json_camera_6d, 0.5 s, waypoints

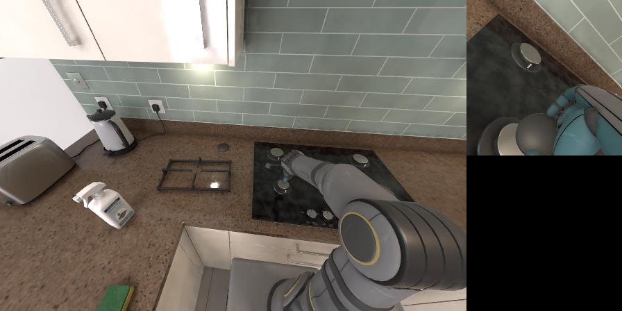R 233 93 687, 0 73 68, 50 -59 64, 32, tips 12 9 92, 13 70 93, 5 38 52. Base. Head 6 43. Camera 620, 0 -73 -68
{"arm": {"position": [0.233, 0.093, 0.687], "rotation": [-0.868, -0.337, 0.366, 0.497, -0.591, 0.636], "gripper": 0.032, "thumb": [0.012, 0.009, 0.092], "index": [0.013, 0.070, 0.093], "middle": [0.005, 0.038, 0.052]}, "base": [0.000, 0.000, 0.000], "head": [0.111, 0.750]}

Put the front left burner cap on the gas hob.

{"arm": {"position": [0.234, 0.134, 0.726], "rotation": [-0.868, -0.338, 0.365, 0.497, -0.590, 0.636], "gripper": 0.017, "thumb": [0.012, 0.020, 0.090], "index": [0.014, 0.058, 0.090], "middle": [0.005, 0.038, 0.052]}, "base": [0.000, 0.000, 0.000], "head": [0.111, 0.750]}
